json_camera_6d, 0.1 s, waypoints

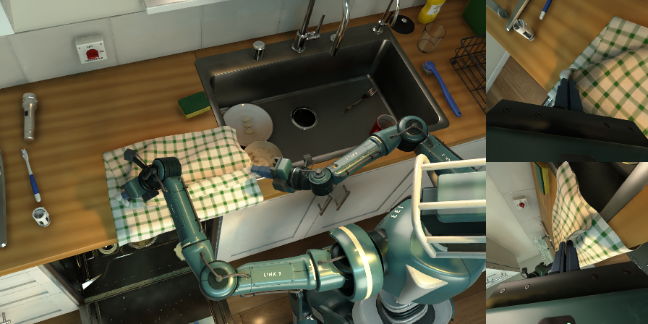R 39 25 1407, -85 -15 51, 33 61 72, 2. L -325 90 1324, -64 34 69, 58 -37 72, 2. Camera 2241, 9 -48 -87
{"right": {"position": [0.039, 0.025, 1.407], "rotation": [0.415, -0.781, 0.466, 0.330, 0.607, 0.723], "gripper": 0.002}, "left": {"position": [-0.325, 0.090, 1.324], "rotation": [-0.500, -0.866, -0.036, 0.585, -0.368, 0.723], "gripper": 0.002}}

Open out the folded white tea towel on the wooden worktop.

{"right": {"position": [0.038, 0.035, 1.410], "rotation": [0.415, -0.780, 0.469, 0.339, 0.611, 0.716], "gripper": 0.000}, "left": {"position": [-0.323, 0.098, 1.329], "rotation": [-0.304, -0.923, 0.235, 0.623, -0.006, 0.782], "gripper": 0.000}}
